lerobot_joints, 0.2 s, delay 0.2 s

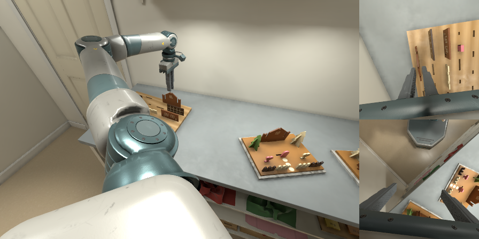R joints 104 17 -84 89 -76 100 -106, 601 -25 300, 0 0 -100, 0 100 0, 128. L joints 69 105 -74 84 -84 86 -68, 306 814 144, 0 0 -100, -74 -67 0, 18. Torso joints 754. Base. Head 69 43. Camera 84 81 604, 26 68 -68, 93 -36 0
{"right_j1.pos": 104.1, "right_j2.pos": 17.4, "right_j3.pos": -84.1, "right_j4.pos": 89.4, "right_j5.pos": -76.5, "right_j6.pos": 99.9, "right_j7.pos": -106.0, "right_grip.pos": 100, "left_j1.pos": 68.9, "left_j2.pos": 104.8, "left_j3.pos": -74.1, "left_j4.pos": 83.7, "left_j5.pos": -84.4, "left_j6.pos": 85.8, "left_j7.pos": -68.3, "left_grip.pos": 14, "t1.pos": 753.7, "forward.pos": 0.0, "left.pos": 0.0, "turn_left.pos": 0.0, "pan.pos": 69.0, "tilt.pos": 43.0}

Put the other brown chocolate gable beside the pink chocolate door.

{"right_j1.pos": 104.1, "right_j2.pos": 17.3, "right_j3.pos": -84.1, "right_j4.pos": 89.4, "right_j5.pos": -76.5, "right_j6.pos": 99.9, "right_j7.pos": -106.0, "right_grip.pos": 100, "left_j1.pos": 67.9, "left_j2.pos": 104.2, "left_j3.pos": -76.9, "left_j4.pos": 83.3, "left_j5.pos": -83.9, "left_j6.pos": 82.2, "left_j7.pos": -68.3, "left_grip.pos": 14, "t1.pos": 753.7, "forward.pos": 0.1, "left.pos": -0.1, "turn_left.pos": 0.0, "pan.pos": 69.0, "tilt.pos": 43.0}
